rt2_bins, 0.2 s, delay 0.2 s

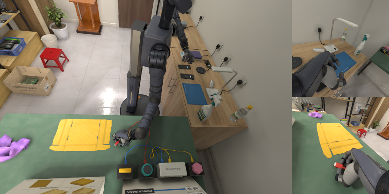R -50 -635 -4, -20 -41 -89, -91 42 1, 5, tips 18 31 106, 18 59 108, 6 43 74, -10 40 66, -22 39 60. L 327 180 160, -9 -76 -64, -99 11 0, 13, tips 18 -27 106, 17 -67 108, 6 -44 74, -10 -40 66, -21 -39 60. Base. Camera 86 -864 917, -3 59 -81, 96 23 13

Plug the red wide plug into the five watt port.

0 128 128 128 128 128 128 255 129 136 123 130 121 123 128 128 127 128 128 127 128 128 127 128 128 128 128 128 128 220 128 128 128 128 128 128 128 128 128 128 128 128 128 128 128 128 128 128
